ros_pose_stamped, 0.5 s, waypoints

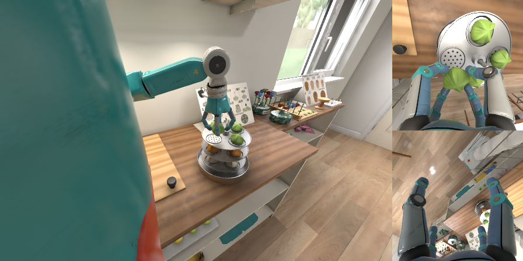R 412 -73 550, 0 0 -100, 0 100 0, 126, tips 0 -73 123, 72 0 123, 0 72 123, -72 0 123. L 393 387 232, 17 1 -99, 67 74 13, 44, tips 0 28 123, 31 0 123, 0 -30 123, -27 0 123. Base. Head 60 32. Camera 121 78 472, 42 74 -53, 87 -50 0
right_pose: {position: {x: 0.4123, y: -0.0734, z: 0.5501}, orientation: {x: 0.000, y: -1.000, z: 0.000, w: 0.001}}
right_gripper: {position: 0.1261}
right_thumb: {thumb_x: 0.0000, thumb_y: -0.0726, thumb_z: 0.1232}
right_index: {index_x: 0.0724, index_y: 0.0000, index_z: 0.1233}
right_middle: {middle_x: 0.0000, middle_y: 0.0724, middle_z: 0.1233}
right_ring: {ring_x: -0.0724, ring_y: 0.0000, ring_z: 0.1233}
left_pose: {position: {x: 0.3928, y: 0.3870, z: 0.2316}, orientation: {x: 0.362, y: 0.928, z: 0.037, w: 0.078}}
left_gripper: {position: 0.0444}
left_thumb: {thumb_x: 0.0000, thumb_y: 0.0281, thumb_z: 0.1229}
left_index: {index_x: 0.0306, index_y: 0.0000, index_z: 0.1225}
left_middle: {middle_x: 0.0000, middle_y: -0.0298, middle_z: 0.1227}
left_ring: {ring_x: -0.0274, ring_y: 0.0000, ring_z: 0.1229}
base: {forward: 0.0000, left: 0.0000, turn_left: 0.000}
head: {pan: 1.048, tilt: 0.557}

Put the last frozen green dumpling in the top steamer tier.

right_pose: {position: {x: 0.4117, y: -0.0735, z: 0.5503}, orientation: {x: 0.000, y: -1.000, z: 0.000, w: 0.001}}
left_pose: {position: {x: 0.3921, y: 0.4048, z: 0.1899}, orientation: {x: 0.361, y: 0.929, z: 0.037, w: 0.077}}
left_gripper: {position: 0.0414}
left_thumb: {thumb_x: 0.0000, thumb_y: 0.0269, thumb_z: 0.1225}
left_index: {index_x: 0.0286, index_y: 0.0000, index_z: 0.1220}
left_middle: {middle_x: 0.0010, middle_y: -0.0276, middle_z: 0.1225}
left_ring: {ring_x: -0.0254, ring_y: 0.0000, ring_z: 0.1218}
base: {forward: -0.0001, left: 0.0000, turn_left: 0.000}
head: {pan: 1.046, tilt: 0.558}
